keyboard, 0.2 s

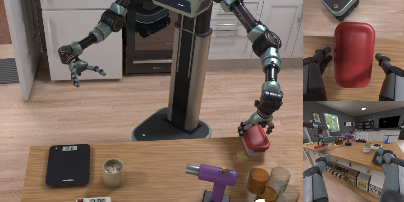R -233 1036 1492, 59 0 -81, -81 0 -59, 116, tips 0 -67 146, 12 66 147, -12 66 147. L 495 1152 1291, -2 96 28, 100 0 9, 108, tips 0 63 145, 12 -62 147, -12 -62 147. Camera 2005, 3 61 79, 100 -4 0

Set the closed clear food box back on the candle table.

L> a7 r24 w2 x1
